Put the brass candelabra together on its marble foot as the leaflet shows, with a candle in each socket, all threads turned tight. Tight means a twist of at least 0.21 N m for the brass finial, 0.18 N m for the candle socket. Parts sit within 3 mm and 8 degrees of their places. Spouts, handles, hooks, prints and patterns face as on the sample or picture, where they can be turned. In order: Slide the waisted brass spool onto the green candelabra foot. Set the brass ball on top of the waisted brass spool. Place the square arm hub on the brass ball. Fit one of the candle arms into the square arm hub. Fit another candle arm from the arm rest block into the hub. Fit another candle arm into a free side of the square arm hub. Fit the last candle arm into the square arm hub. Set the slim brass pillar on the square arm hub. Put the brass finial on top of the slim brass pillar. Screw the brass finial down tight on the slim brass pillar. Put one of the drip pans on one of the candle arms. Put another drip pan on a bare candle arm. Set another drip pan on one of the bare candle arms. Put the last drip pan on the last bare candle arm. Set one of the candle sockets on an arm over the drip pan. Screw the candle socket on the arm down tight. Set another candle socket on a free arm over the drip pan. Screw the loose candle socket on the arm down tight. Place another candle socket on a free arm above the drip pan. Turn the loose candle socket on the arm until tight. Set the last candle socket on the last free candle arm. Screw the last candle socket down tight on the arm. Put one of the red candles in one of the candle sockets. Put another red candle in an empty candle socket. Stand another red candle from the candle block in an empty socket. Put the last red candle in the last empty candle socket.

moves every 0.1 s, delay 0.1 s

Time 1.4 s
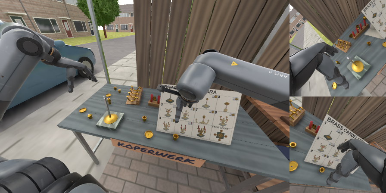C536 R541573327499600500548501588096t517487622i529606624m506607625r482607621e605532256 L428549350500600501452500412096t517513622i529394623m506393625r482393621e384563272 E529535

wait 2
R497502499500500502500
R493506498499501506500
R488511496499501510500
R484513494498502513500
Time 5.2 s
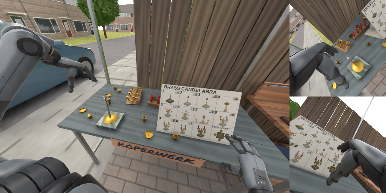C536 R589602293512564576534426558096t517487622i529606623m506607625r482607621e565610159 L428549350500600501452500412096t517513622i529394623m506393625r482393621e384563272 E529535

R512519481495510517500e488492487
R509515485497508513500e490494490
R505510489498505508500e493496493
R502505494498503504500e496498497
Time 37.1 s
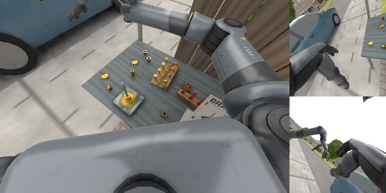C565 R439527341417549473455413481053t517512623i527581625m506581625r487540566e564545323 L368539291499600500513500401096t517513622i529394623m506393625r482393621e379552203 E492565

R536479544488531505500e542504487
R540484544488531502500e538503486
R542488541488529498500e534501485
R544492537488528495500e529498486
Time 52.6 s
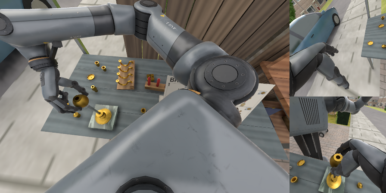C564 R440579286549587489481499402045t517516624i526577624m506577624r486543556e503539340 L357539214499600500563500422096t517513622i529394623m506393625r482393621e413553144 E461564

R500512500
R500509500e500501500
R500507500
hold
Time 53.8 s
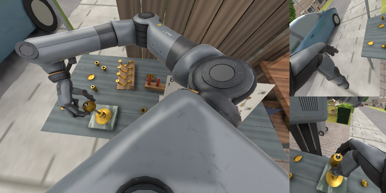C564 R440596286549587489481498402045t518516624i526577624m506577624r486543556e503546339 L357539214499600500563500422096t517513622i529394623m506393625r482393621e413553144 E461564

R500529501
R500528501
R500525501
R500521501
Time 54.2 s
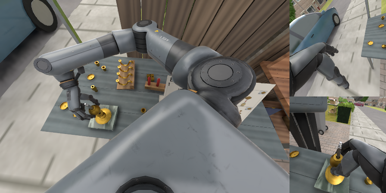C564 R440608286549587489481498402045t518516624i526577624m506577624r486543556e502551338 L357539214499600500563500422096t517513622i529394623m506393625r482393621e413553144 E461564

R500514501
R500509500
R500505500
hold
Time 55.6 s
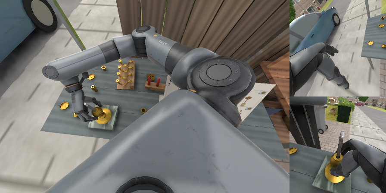C564 R440614286549587489480498402050t518513624i527580625m506580625r486543556e502555337 L357539214499600500563500422096t517513622i529394623m506393625r482393621e413553144 E461564

Rt499492500i501508500r500499505
R500500500r500499505
Rr500499505
Rr500499504
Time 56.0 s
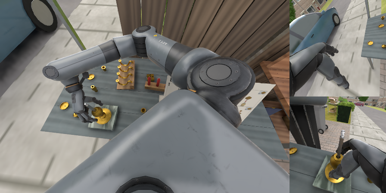C564 R440614286549587489480498402068t517505624i527589625m506589625r487542562e502555337 L357539214499600500563500422096t517513622i529394623m506393625r482393621e413553144 E461564

Rr500499503
hold
hold
R495491501t500502500i500498500m500499500
R490482502t500506500i500496500m500497499r500500499e492489498
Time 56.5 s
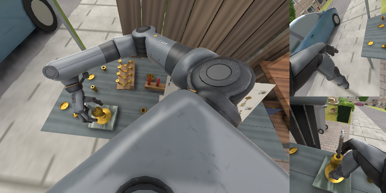C564 R440614286549587489481498402069t517504624i527589625m506589625r487540566e502555337 L357539214499600500563500422096t517513622i529394623m506393625r482393621e413553144 E461564

R486475503t500501500i500499500m500499500r500500501
R484473504i500501500
R481474508500504501500r500500501
R481478514501509503500
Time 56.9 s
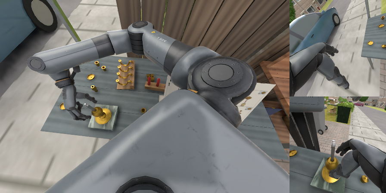C564 R435604287548587489481498402065t517506624i527587625m506588625r487540567e498550336 L357539214499600500563500422096t517513622i529394623m506393625r482393621e413553144 E461564

R492485524501514504500
R507490532501517504500e535491521
R522494538502519504500e551489526
R531496541502519505500
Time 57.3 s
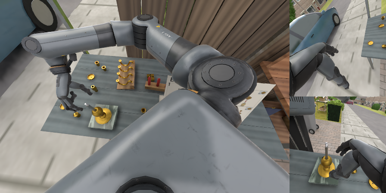C564 R431597296542589482463499407066t517505624i527588625m506588625r487540567e504547340 L357539214499600500563500422096t517513622i529394623m506393625r482393621e413553144 E461564

R537499541502518504500
R539500541503518504500
R541502540503517503500e565488506
R543504539503517503500e562487499
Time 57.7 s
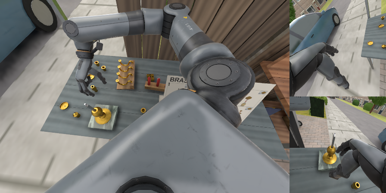C564 R445597313529592476438499421066t517505624i527588625m506588625r487540567e531543348 L357539214499600500563500422096t517513622i529394623m506393625r482393621e413553144 E461564

R543505537503516503500e559487494
R544506537503516502500e554487490
R544508536503516502500e551485485
R544510535503515502500
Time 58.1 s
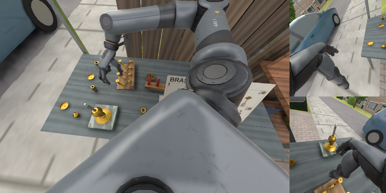C564 R463599329519595474421499439066t517505624i527588625m506588625r487540567e557538346 L357539214499600500563500422096t517513622i529394623m506393625r482393621e413553144 E461564

R545511534504515501500
R545512533504515501500
R545516531504515501500
R544518530504515501500
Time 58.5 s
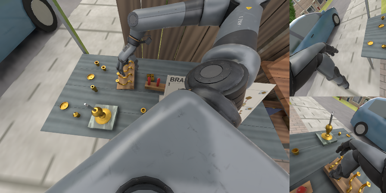C564 R482603344510596476409499459066t517505624i527588625m506588625r487540567e576531337 L357539214499600500563500422096t517513622i529394623m506393625r482393621e412553144 E461564

R543522528504514501500
R542526526504514501500
R539531521503514500500
R535533516503512500500
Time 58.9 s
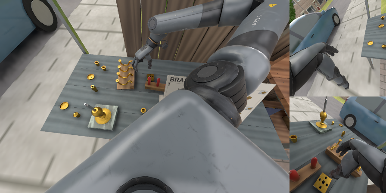C564 R500613356503598480402499480066t517505624i527588625m506588625r487540567e586526329 L357539214499600500563500422096t517513622i529394623m506393625r482393621e412553144 E461564

R524529509503509500500
R514522503502505500500
R506512500501502500500
hold
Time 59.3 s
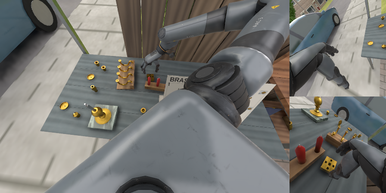C564 R511625361501598483400499493066t517505624i527588625m506588625r487540567e588526326 L357539214499600500563500422096t517513622i529394623m506393625r482393621e412553144 E461564

hold
hold
R499506497
R499513494499499499500
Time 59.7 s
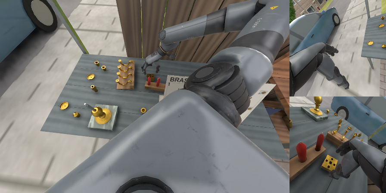C564 R512626361501599483400499494066t517505624i527588625m506588625r487540567e588526326 L357539214499600500563500422096t517513622i529394623m506393625r482393621e412553144 E461564

R499518493
R499520495
R500519496
R500516496
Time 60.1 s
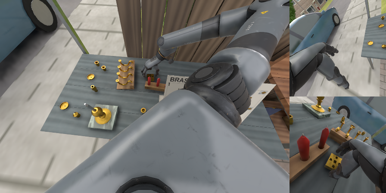C564 R511634358502598482400500493066t517505624i527588625m506588625r487540567e587530328 L357539214499600500563500422096t517513622i529394623m506393625r482393621e413553144 E461564

R500509498
hold
hold
hold
Rt500502500i500497500m500497500
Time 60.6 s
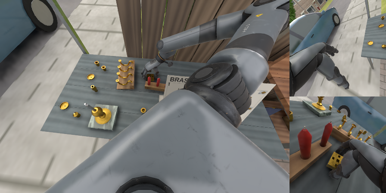C564 R511637358501598482400500493066t517505624i527588625m506588624r487540567e586532329 L357539214499600500563500422096t517513622i529394623m506393625r482393621e412553144 E461564

Rt500504500i499495500m500495500
Rt500504500i499495500
Rt500504500i499495500m500495500
Rt500504500i500495500m500495500
Rt500504500i500495500m500495500
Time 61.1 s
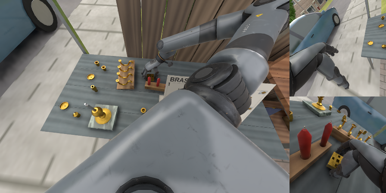C564 R511637358501598482400500493058t517509624i527582625m506584624r487540567e586532329 L357539214499600500563500422096t517513622i529394623m506393625r482393621e413553144 E461564

Rt500504500i500495500m500495500
Rt500504500i500499500m500495500
Rt500504500m500495500
Rt500499500m500499500
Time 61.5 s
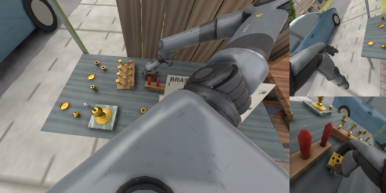C564 R511637358501598482400500493049t517513624i526579625m506579624r487540567e586532329 L357539214499600500563500422096t517513622i529394623m506393625r482393621e413553144 E461564

Rt500511498i499493499m500495499r500500499
Rt501523495i499487498m500490497r500500497
Rt502533492i499483497m500485496
Rm500485496r500500497
R500500500t504532492i498481497m500483496r500500497
Rr500500497
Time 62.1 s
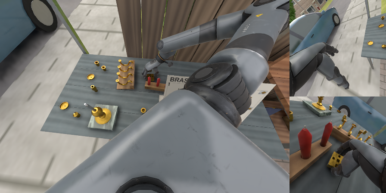C564 R511637358501598482400500493045t516516623i526578624m506578624r487540564e586532329 L357539214499600500563500422096t517513622i529394623m506393625r482393621e412553144 E461564

Rr500500497
R500498500
R499488501t504533491i499483496r500500497
R496474503500499500500
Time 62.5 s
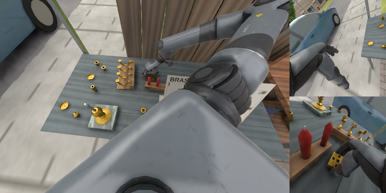C564 R512637357502598482400500493045t516515624i526577625m506577624r487540560e586532329 L357539214499600500563500422096t517513622i529394623m506393625r482393621e412553144 E461564

R489459504500496501500
R483449505500494500500r500501499
R479446503500492500500
R476447498500491500500
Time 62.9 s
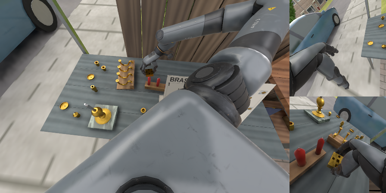C564 R507622359502598482401500488045t516516623i526577625m506577624r487541558e587526327 L357539214499600500563500422096t517513622i529394623m506393625r482393621e412553144 E461564

R473450492500489500500t505533491r500501499e493491504
R470452487500488500500
R467456482500487500500
R466461477499486500500
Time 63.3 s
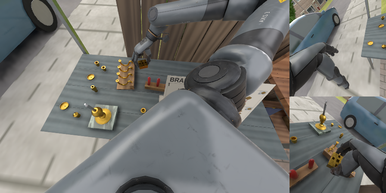C564 R496601356505598483404500472045t517516624i526577625m506577624r487542557e585523328 L357539214499600500563500422096t517513622i529394623m506393625r482393621e413553144 E461564

R464464473499485500500
R464467469500484500500
R464471466500484500500
R463474463500484500500
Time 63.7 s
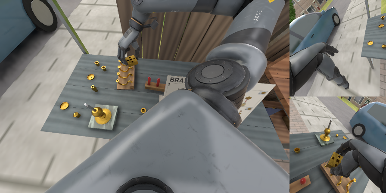C564 R481585345509598484412500452045t517516624i526577625m506577624r487542557e578525334 L357539214499600500563500422096t517513622i529394623m506393625r482393621e413553144 E461564

R463477461500483500500e466506519
R464481460499482501500e460503518
R465484458499482500500
R465486456500482500500
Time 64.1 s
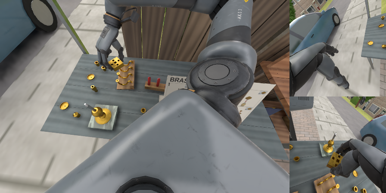C564 R466576329513598487428500431045t517516624i526577625m506577624r487542557e563528343 L357539214499600500563500422096t517513622i529394623m506393625r482393621e413553144 E461564

R466488455500482501500
R467490454500482501500
R469493454500481500500e444502502
R471496454500481500500e444501497
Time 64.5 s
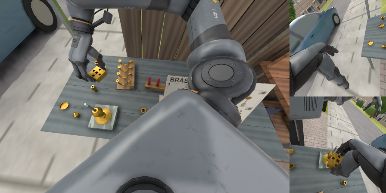C564 R451571310516598491449500414045t517516624i526577625m506577624r487542557e541531348 L357539214499600500563500422096t517513622i529394623m506393625r482393621e413553144 E461564

R476500456500481500500e450504494
R482503459499481501500e454503491
R492506467499483501500e468503492
R501508477500485500500
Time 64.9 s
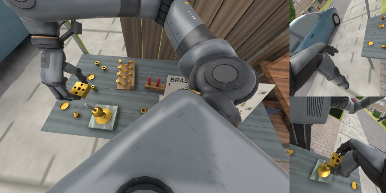C564 R441571292518598496476500403045t517516624i526577625m506577624r487542557e519532346 L357539214499600500563500422096t517513622i529394623m506393625r482393621e413553144 E461564

R503504488500491500500
R502501496
hold
hold
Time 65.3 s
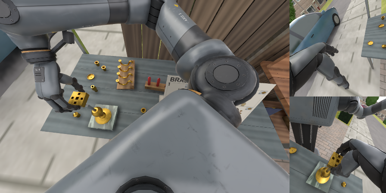C564 R441573285518598498490500400045t517516624i526577625m506577624r487542557e512533344 L357539214499600500563500422096t517513622i529394623m506393625r482393621e413553144 E461564

R500508500500500501500
R499517500
R499520500499500501500
R499518501
